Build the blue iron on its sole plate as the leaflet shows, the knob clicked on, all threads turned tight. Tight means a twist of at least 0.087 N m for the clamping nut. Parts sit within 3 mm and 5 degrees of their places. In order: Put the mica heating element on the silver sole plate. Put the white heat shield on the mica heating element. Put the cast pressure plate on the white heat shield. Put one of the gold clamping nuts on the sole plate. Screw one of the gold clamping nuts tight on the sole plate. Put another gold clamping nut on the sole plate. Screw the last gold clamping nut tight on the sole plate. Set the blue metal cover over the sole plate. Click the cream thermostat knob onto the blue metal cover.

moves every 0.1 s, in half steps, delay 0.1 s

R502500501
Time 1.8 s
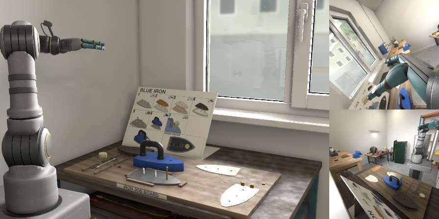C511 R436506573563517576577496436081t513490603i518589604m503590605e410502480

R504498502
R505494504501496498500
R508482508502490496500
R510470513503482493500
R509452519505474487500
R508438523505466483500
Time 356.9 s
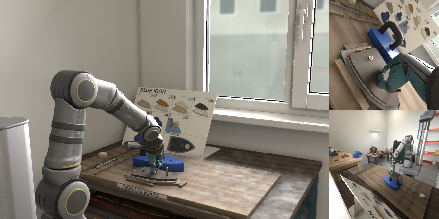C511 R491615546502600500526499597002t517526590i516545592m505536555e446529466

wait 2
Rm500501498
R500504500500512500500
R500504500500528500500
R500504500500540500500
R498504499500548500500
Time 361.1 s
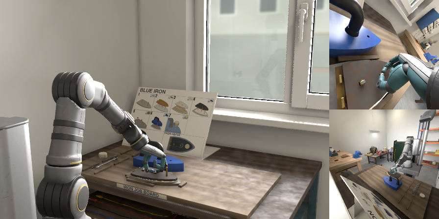C511 R492615545501600500600499506005t514525590i516546592m505537553e444531475

Ri499508500m500499505
Rt500499500i499507499m500500505
Rt501502500m500500505
Rm500500505
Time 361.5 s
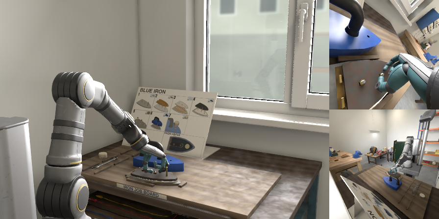C511 R492615545501600500600499506010t514523590i515554592m505537558e444531475

Rt500502500
Rm500500503
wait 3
Ri500499500
hold
hold
R499502502
R498504504500492500500
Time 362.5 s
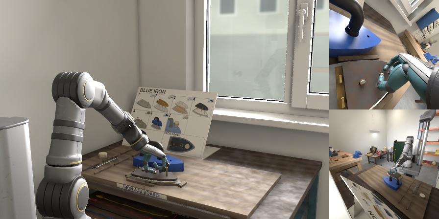C511 R492615545501600500600499506008t514525590i515554591m505537562e444531475

R498504506500454500500
R500504504500414500500
R501500503500394500500
R499500502500394500500
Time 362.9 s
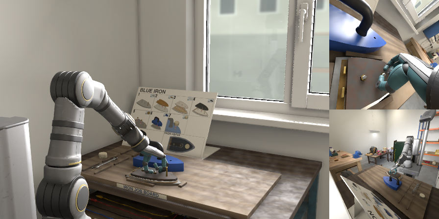C511 R491615546501600500593499537008t514525590i515554591m505537562e443530470

R499500502500400500500
R499500502500410500500
R503498503499420497500
R504498502499426497500
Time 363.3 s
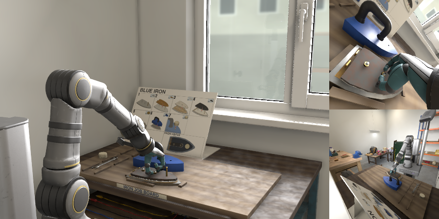C511 R491615546500600500564500577008t514525590i515554591m505537562e444529465

R506498502499430497500i500501501
R503500503501430498500
R500500504500418500500
R500500506502402501500
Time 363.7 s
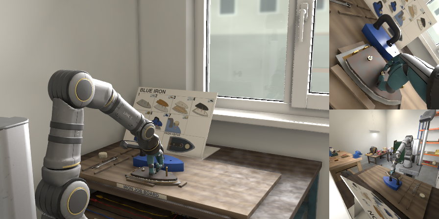C511 R491615546501600499533501595008t514525590i515554591m505537562e446529466

R497498507502384501500
R497498507502368501500
R495498507502354501500i499501501
R497500503502348501500
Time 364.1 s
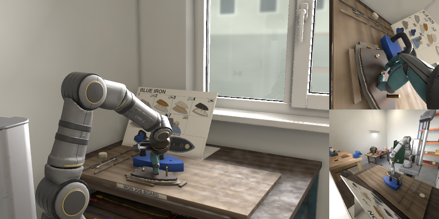C511 R491615547502600499470502595009t514524590i515555592m505537562e454532471

R498500499499346502500
R499500497499346502500
R500500496497366501500
R500500496499408502500i500499500
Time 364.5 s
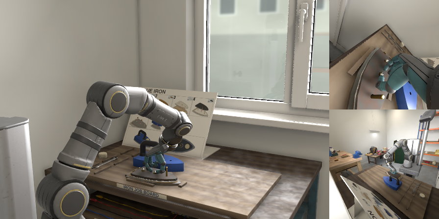C511 R490615547502600501411502545009t514524590i514555592m505537562e467541482

hold
hold
R500500500
hold
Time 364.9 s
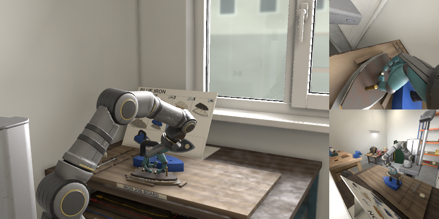C511 R490615547501600501403501525009t514524590i514554592m505537562e469544485

hold
Rt501504500i501494500
hold
Rt500504500i501494500
Rt500498500i501494500
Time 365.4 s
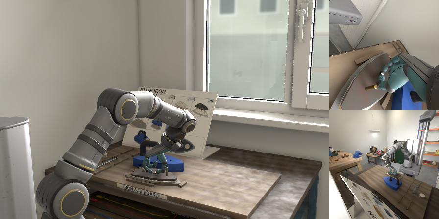C511 R490615547501600501403501525003t515527591i515549592m505537562e469544485

Ri501495500
Rt500501499i500497498
Rt500503498i500497497m500500499
Rt500505498i500496497m500500498
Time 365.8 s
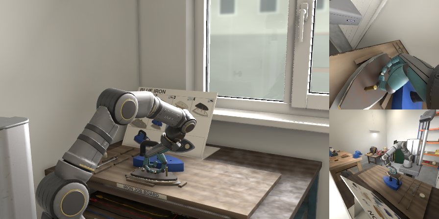C511 R490615547501600501403501526002t515527590i516546591m505537561e469544485

hold
Rm500500498
Rt501504499i501495498m500500498
Rt501505498i501494497
R503500499500506500500t501506498
R503500499500520500500i502493496m500500499
R503500499500536500500t501507497i502492496
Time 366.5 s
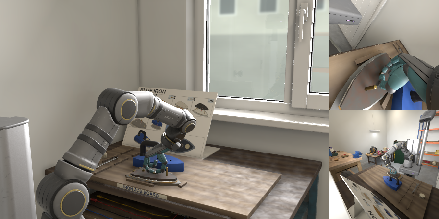C511 R490615547501600500404501528002t515527590i516546592m505537559e469543485

R503500499500546500500
R503500499500552500500t501509497i500491495m500500499
R503500499500554500500
R503502499500554500500t502510496i499490494m500500498
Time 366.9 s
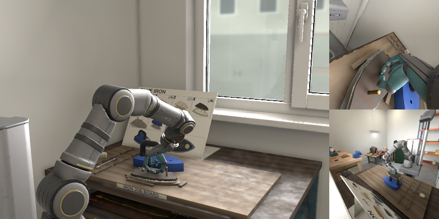C511 R490615547502600500414501551001t513527590i518546592m505537558e466540481

R503502499502554501500t503510495i500489493
R503502499502554501500
R502502501502554501500t503512494i501488492m500500499
R502502501500552500500
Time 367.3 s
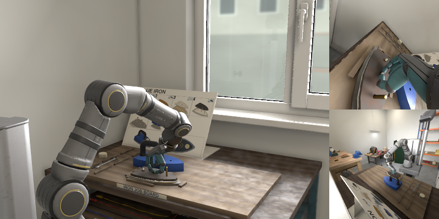C511 R491615547501600500432501573002t515527590i516546592m505537556e462536477

R500500500500552500500
R500502500500552500500t502514493i503487491m500500499
R500502500502554501500
R500500500502554501500t502515492i503486490
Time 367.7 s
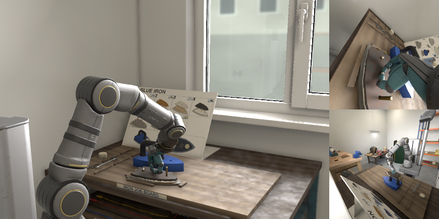C511 R491615547502600500454501589001t515527590i516546592m505537555e458533473

R500500500502554501500
R500500500500552500500t502516492i504485490m500501499
R500500500500552500500
R500500500500546500500t502517491i504484489
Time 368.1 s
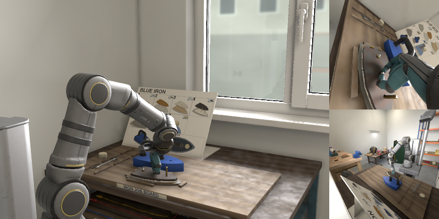C511 R491615547501600500480500598002t515528590i515546592m505538554e453531470

Rt502517490i504483488m500500499
hold
hold
R499502502500502500500
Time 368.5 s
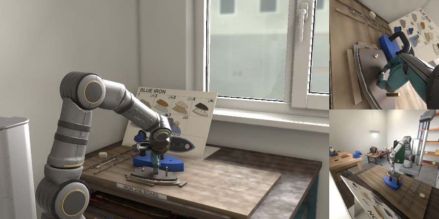C511 R491615546501600500494500600002t515528591i515546592m506538553e451530468

hold
hold
R497502501500516500500
R497502501500530500500
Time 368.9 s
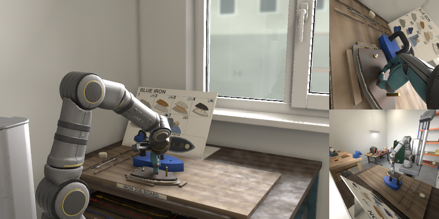C511 R491615546501600500495500600002t515528591i515546592m506538553e450530468

R497502501500544500500
R497502501500550500500
R497502501500552500500
R497502501500552500500
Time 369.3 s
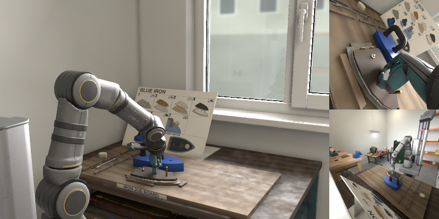C511 R491615546501600500519500598002t515528591i515546592m506538553e447529466

R497502501502552501500
R497502501502554501500
R497502501503554499500
R497502503503552499500
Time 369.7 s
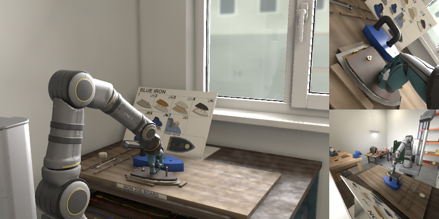C511 R491615546501600500546500589002t515528591i515546592m506538553e445529465

R497502503503552499500
R498502504502552501500
R498502504500554500500
R498502504500554500500
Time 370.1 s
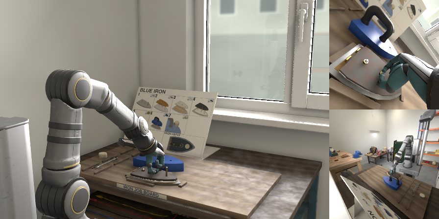C511 R491615546501600500568499573002t515528591i515546593m506538553e443529465

R498502504501554498500
R498502504501554498500
R498502504501554498500
R498502504501550498500
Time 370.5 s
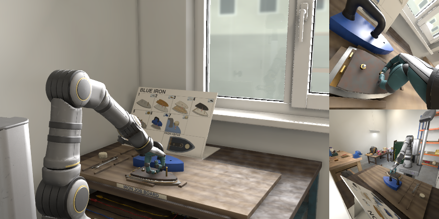C511 R491615545501600500586499552002t515528591i515546593m506538553e443529467

R500502504501538498500
hold
R500502506
hold
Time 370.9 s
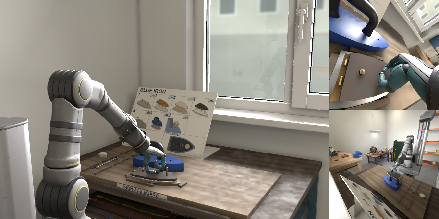C511 R491615545502600500593498537002t515528591i515546593m506538553e443530469

hold
hold
R500502506500514500500
R500502506500528500500
R500502506500540500500
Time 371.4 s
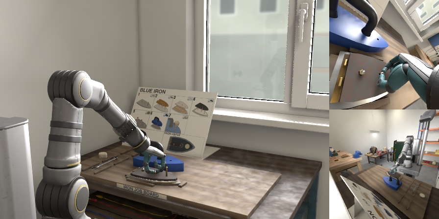C511 R491615545502600500594498534002t514528591i515546593m506538553e443530470

R500502504500544500500
R498502504500546500500
R498502504500546500500
R498502504500548500500
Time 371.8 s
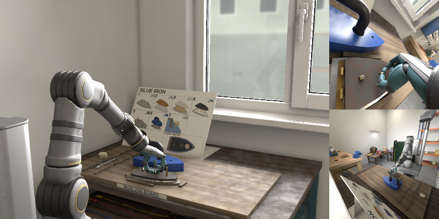C511 R491615545502600500599498512002t514528591i515546593m506538553e444531474

R500502504500548500500
R500502504500548500500
R500502504500546500500
R500502504500534500500
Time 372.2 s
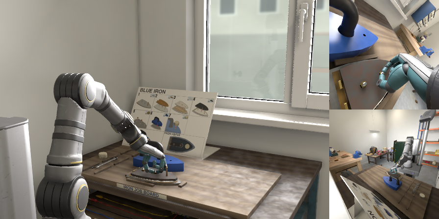C511 R491615545502600500599498487002t514528591i515546593m506538553e444533480

hold
hold
hold
hold
